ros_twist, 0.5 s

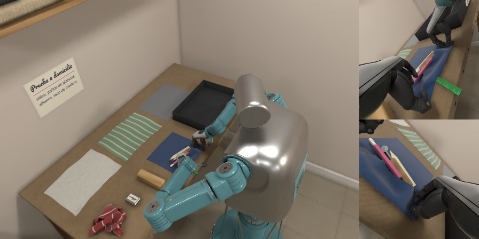R 413 -103 816, 0 0 -100, 100 0 0, 10, tips 15 34 125, 21 59 126, 3 59 125. L 394 92 850, 8 -13 -99, -81 56 -14, 26, tips 17 -18 107, 16 -74 108, 6 -44 74. Base. Camera -122 808 2006, 43 -60 -68, -84 -55 -6

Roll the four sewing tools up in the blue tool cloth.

right_twist: {linear: {x: 0.000, y: 0.000, z: 0.000}, angular: {x: 0.00, y: 0.00, z: 0.00}}
right_gripper: {position: 0.009}
right_thumb: {thumb_x: 0.000, thumb_y: 0.003, thumb_z: 0.000}
right_index: {index_x: 0.002, index_y: 0.002, index_z: 0.000}
right_middle: {middle_x: 0.000, middle_y: 0.000, middle_z: 0.000}
left_twist: {linear: {x: -0.028, y: -0.022, z: -0.013}, angular: {x: 0.11, y: 0.03, z: -0.80}}
left_gripper: {position: 0.019}
left_thumb: {thumb_x: -0.001, thumb_y: 0.000, thumb_z: -0.003}
left_index: {index_x: 0.001, index_y: 0.011, index_z: -0.003}
left_middle: {middle_x: 0.000, middle_y: 0.000, middle_z: -0.006}
cmd_vel: {linear: {x: 0.000, y: 0.000}, angular: {z: 0.000}}
